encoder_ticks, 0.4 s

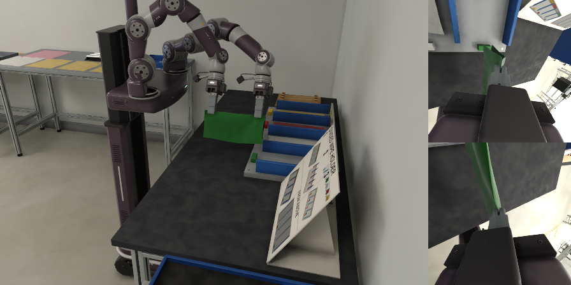R joints -20 0 44 104 -35 49 48, 346 -185 1046, 0 -46 -89, -1 -89 46, 2. L joints -29 69 -19 66 30 54 13, 536 -184 1049, 0 -46 -89, -2 -89 46, 2. Torso joints 779. Base. Camera 706 -1501 1567, -23 87 -44, 97 26 0
1820,2044,2545,3229,1652,2604,2589,2,1714,2832,1835,2796,2388,2660,2192,2,779,0,0,2048

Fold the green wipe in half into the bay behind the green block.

1819,2046,2544,3228,1654,2607,2588,2,1714,2833,1835,2795,2389,2662,2191,0,779,91,-17,2048
